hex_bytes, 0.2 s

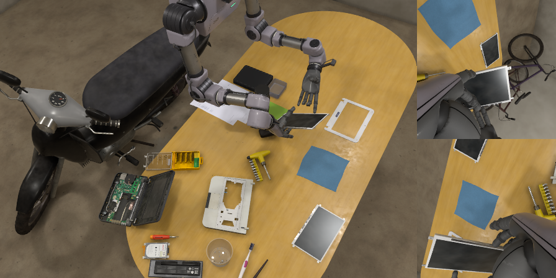R 268 1328 1063, 74 16 65, -1 97 -22, 96, tips 15 -12 123, 28 125 114, 5 105 127, -16 107 121, -40 102 103. L 362 1295 1187, -39 -42 -82, -2 -89 46, 96, tips 15 12 123, 31 -146 93, 5 -99 125, -15 -98 122, -44 -122 86. Base. Camera 1695, -5 80 59, 100 6 0

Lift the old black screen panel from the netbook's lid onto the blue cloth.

8008008008008008000008008008008008008008008008008008008008008008008008008008008008000008008008008008008008008008008008008008008008007D8888893
